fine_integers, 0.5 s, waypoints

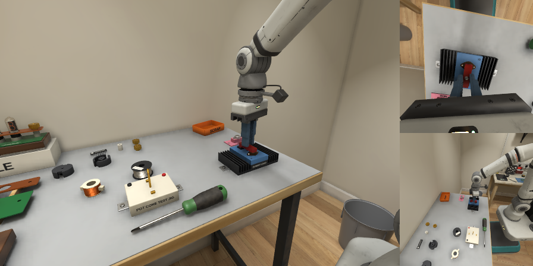R 449 -81 885, 0 0 -100, -6 100 0, 15. Base. Camera 128 344 1107, 74 -57 -35, -62 -78 -3
44868,-8079,88528,-966,31366,23,1542,0,0,0

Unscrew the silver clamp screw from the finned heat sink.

44866,-8073,88608,31,31383,22,42,0,0,0
